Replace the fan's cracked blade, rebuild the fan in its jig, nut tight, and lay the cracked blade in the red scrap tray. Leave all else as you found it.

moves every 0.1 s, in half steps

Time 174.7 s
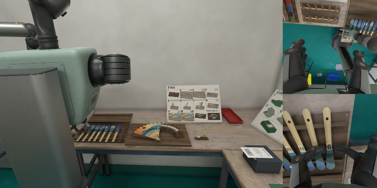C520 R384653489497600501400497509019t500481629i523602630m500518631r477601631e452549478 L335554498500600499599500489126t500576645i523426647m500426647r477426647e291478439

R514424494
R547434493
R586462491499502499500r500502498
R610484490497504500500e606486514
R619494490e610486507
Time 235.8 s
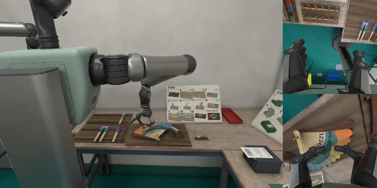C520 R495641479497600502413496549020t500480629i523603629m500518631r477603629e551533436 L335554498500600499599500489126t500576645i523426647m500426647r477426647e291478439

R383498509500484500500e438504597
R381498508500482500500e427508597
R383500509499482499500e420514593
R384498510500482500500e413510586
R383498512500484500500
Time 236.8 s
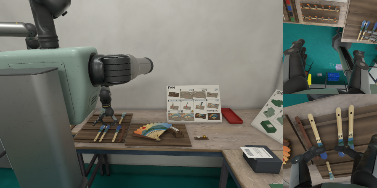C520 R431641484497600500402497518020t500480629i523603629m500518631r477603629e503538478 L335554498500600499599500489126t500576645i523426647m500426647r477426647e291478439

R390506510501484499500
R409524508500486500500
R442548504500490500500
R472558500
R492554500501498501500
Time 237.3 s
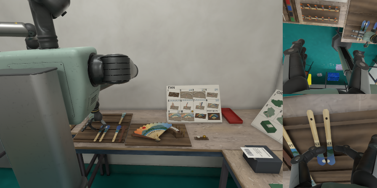C520 R413651486499600500400499510020t500480629i523603629m500518631r477603629e481545481 L335554498500600500599500489126t500576645i523426647m500426647r477426647e291478439

R501536501
R504518499
R500502497e496494501
Re496494501
hold
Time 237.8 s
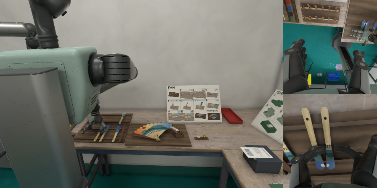C520 R413655486498600500400498509020t500480629i523603629m500518631r477603629e480547481 L335554498500600500599500489126t500576645i523426647m500426647r477426647e291478439

hold
R504498499
R507498499
hold
hold
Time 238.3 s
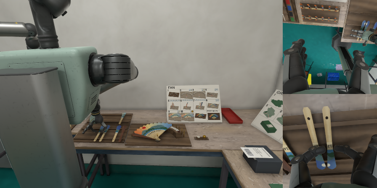C520 R414655486498600500400498509020t500480629i523603629m500518631r477603629e480547481 L335554498500600499599500489126t500576645i523426647m500426647r477426647e291478439

hold
R501504496
R501510496
R503512497
R503510497
hold
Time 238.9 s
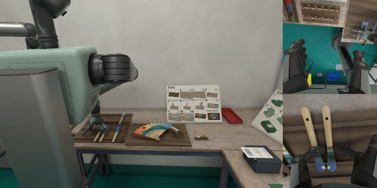C520 R414657486498600500400498509020t500480629i523603629m500518631r477603629e480549481 L335554498500600499599500489126t500576645i523426647m500426647r477426647e291478439

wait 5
R500498497
hold
hold
R501500499
Rt500502500m500498500
R501498499500498500500t500505500m500495500
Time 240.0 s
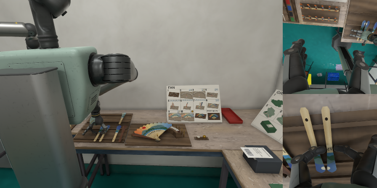C520 R413657486498600500400498509018t500481629i523603629m500517631r477603629e480549480 L335554498500600499599500489126t500576645i523426647m500426647r477426647e291478439

Rm500495500
Rt500504500m500495500
Rt500503500m500495500
Rt500503500m500495500
Rt500499500m500498499
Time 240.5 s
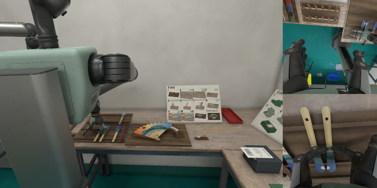C520 R413657486498600500400498508009t500485630i523603629m500512632r477603629e480549481 L335554498500600500599500489126t500576645i523426647m500426647r477426647e291478439

Rt500501498i500497503m500496497r500497503
R503498497i500495505r500494505
R503480497t500503498i500494505m500496498
R501456499r500496504
R506434497500502500500i500496503r500495504
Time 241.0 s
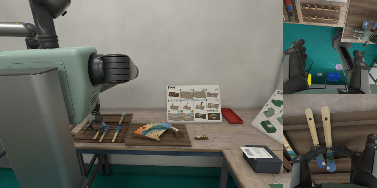C520 R414651486498600500400498509009t500484629i523597634m500511631r477597634e481547481 L335554498500600499599500489126t500576645i523426647m500426647r477426647e291478439

R518422496500504500500i500496503r500496503
R555442491500510500500i500495503r500499501e561460499
R591468487500516500500e592474488
R612488485499520501500i500496502e606484477
R620496485499522501500
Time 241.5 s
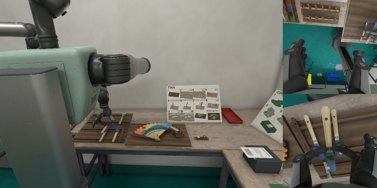C520 R434640484497600501402497521009t500484629i523590638m500511631r477595636e500538479 L335554498500600499599500489126t500576645i523426647m500426647r477426647e291478439

R619498484500522500500
R616498484501522501500
R615500485501522501500
R615500485500522500500e595488434
R619500484500522500500e594484424
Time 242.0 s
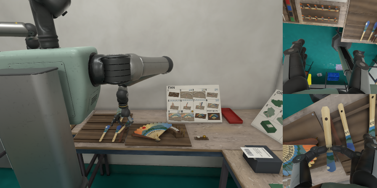C520 R465640480497600502409496541009t500484629i523589639m500511631r477595636e529536463 L335554498500600499599500489126t500576645i523426647m500426647r477426647e291478439

R615498485499520501500e586488419
R616500484499520501500e577490413
R616500484500522500500e571486410
R615498485501522499500
R612498485500522500500
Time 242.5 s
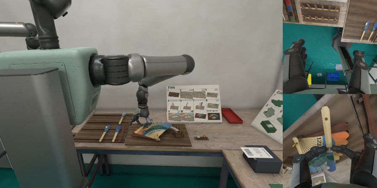C520 R497640477497600502419496559009t500484629i523589639m500511631r477595636e550533438 L335554498500600499599500489126t500576645i523426647m500426647r477426647e291478439

R615498485501522501500
R615498485501520501500
R612500485500520500500
R605502487501520499500e517492438
R574514489501514499500e509494466
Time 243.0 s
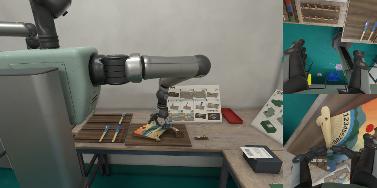C520 R526641473496600504432495573009t500484629i523589639m500511631r477595636e559531415 L336554498500600500599500489126t500576645i523426647m500426647r477426647e291478439

R540522495501508499500
R516518496
hold
R499498499500500500500
hold
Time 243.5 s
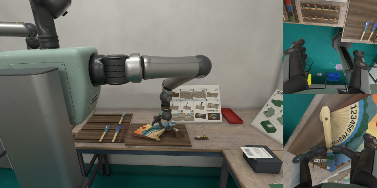C520 R530644473497600504433495574009t500484629i523589639m500511631r477595636e559531413 L335554498500600499599500489126t500576645i523426647m500426647r477426647e291478439

hold
hold
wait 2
R496500499
hold
hold
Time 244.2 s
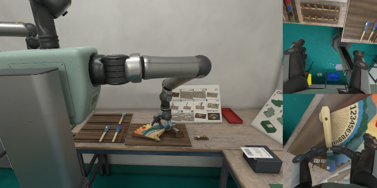C520 R529644473497600504433495574009t500484629i523589639m500511631r477595636e559532414 L335554498500600499599500489126t500576645i523426647m500426647r477426647e291478439

hold
R497500500
R497504500
R499508499
R499510499
R499514499
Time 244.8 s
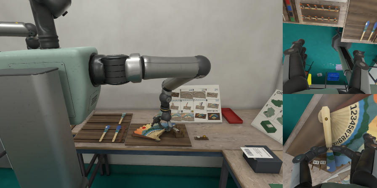C520 R529646473497600504433495574009t500484629i523589639m500511631r477595636e559532415 L335554498500600500599500489126t500576645i523426647m500426647r477426647e291478439

R500516497
R500516497
R499514499
hold
hold
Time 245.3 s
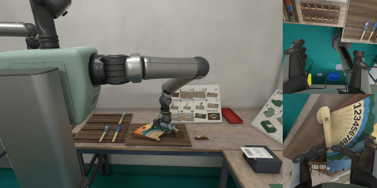C520 R529650473497600504433495574009t500485629i523589639m500511631r477595636e558533417 L335554498500600499599500489126t500576645i523426647m500426647r477426647e291478439

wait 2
Rt500501500m500498499
Rt500500499m500499500
Rt500499500m500501500
hold
Rt500498500m500502500
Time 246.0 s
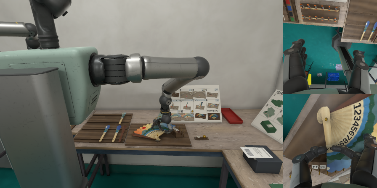C520 R529650473497600504433495574010t500484629i523589639m500511631r477595636e558533417 L335554498500600500599500489126t500576645i523426647m500426647r477426647e291478439

Rt500495500i500506496m500506500r500504497
Rt500496500i500509494r500505495
Rt500498500i500509494
Ri500507495r500504497
Ri500505496r500503498
